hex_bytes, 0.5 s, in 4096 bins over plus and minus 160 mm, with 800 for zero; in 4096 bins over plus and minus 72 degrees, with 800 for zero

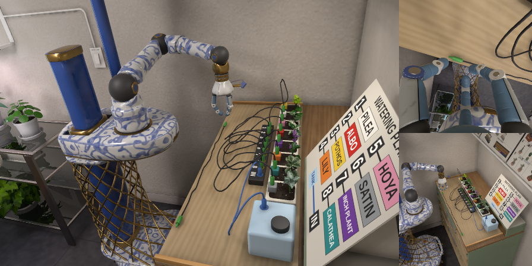R 48 566 1155, 1 100 -4, -47 -3 -88, 35, tips 0 -45 147, 13 8 146, -13 8 147. Base. Camera 661, -6 50 87, 99 11 0

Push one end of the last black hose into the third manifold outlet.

7858029137FF8047DEC1E800800800800800800800800800800800800
